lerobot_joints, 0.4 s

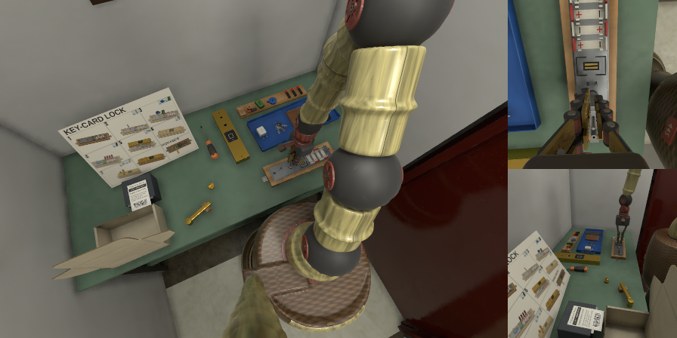R joints 9 26 6 138 -1 10 68, 391 -60 87, 0 0 -100, -97 -24 0, 7. Torso joints 315. Base. Camera 28 171 934, 38 -6 -92, -17 -99 0
{"j1.pos": 8.7, "j2.pos": 26.1, "j3.pos": 6.1, "j4.pos": 137.7, "j5.pos": -0.5, "j6.pos": 10.3, "j7.pos": 67.7, "grip.pos": 5, "t1.pos": 315.0, "forward.pos": 0.0, "left.pos": 0.0, "turn_left.pos": 0.0}

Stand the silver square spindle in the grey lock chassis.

{"j1.pos": 8.7, "j2.pos": 26.9, "j3.pos": 6.5, "j4.pos": 137.3, "j5.pos": -1.7, "j6.pos": 9.5, "j7.pos": 68.8, "grip.pos": 0, "t1.pos": 314.9, "forward.pos": 0.0, "left.pos": 0.0, "turn_left.pos": 0.0}
